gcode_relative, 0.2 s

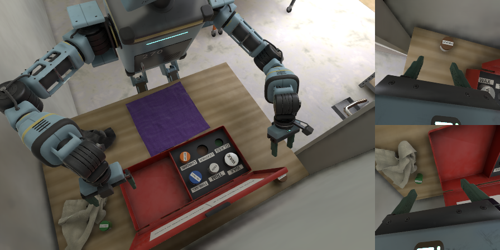R 593 -374 998, 27 1 -96, 0 100 1, 110. L 697 249 934, 52 1 -85, 2 -100 0, 67. Base. Camera 770 -243 1690, -38 24 -89, 44 90 5

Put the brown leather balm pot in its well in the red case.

T1 G91 G1 X2.8 Y-5.5 Z-5.1 A0.0 B0.0 C-1.5 S106.0
T2 G91 G1 X4.4 Y-1.4 Z-2.1
